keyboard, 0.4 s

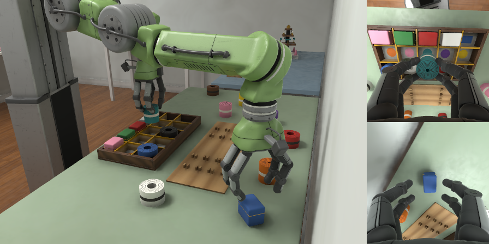R 131 358 530, 1 100 0, -97 1 -26, 60, tips 19 -38 146, 18 38 147, -18 38 146, -18 -38 147. L -114 323 933, 0 100 0, 40 0 92, 29, tips 18 22 147, 18 -23 146, -18 -23 146, -18 22 146. Base. Camera 439, -1 38 93, 100 3 0

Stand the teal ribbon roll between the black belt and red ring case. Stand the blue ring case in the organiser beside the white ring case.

R> a6 f20 w1 q1 x11 thumb -1 6 1 index 0 -6 0 middle 0 -6 0 ring 0 6 0 L> a4 f16 x15
